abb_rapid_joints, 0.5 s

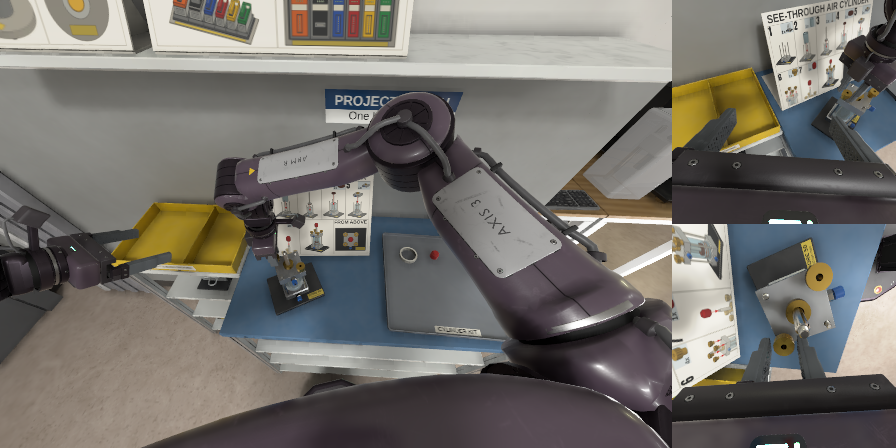R joints 104 -11 -119 70 -64 23 85, 491 92 174, 0 -1 -100, -100 5 -1, 30. L joints 88 105 -92 121 -34 19 -107, 477 332 309, 61 -54 -57, -67 -75 0, 110. Torso joints 846. Base. Camera 131 -10 704, 64 -13 -76, -19 -98 0
T_ROB_R: MoveAbsJ [104.1,-10.8,-119.1,69.8,-64.4,23.2,85.1], vmax, fine, tool0;
T_ROB_R: g_MoveTo 29.8;
T_ROB_L: MoveAbsJ [87.7,105.2,-92.1,121.4,-34.2,19.5,-107.0], vmax, fine, tool0;
T_ROB_L: g_MoveTo 110.0;
Set_torso [846.4];
Set_base [0.0,0.0,0.0];

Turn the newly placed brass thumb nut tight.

T_ROB_R: MoveAbsJ [107.2,-11.9,-123.5,71.7,-59.1,26.7,25.2], vmax, fine, tool0;
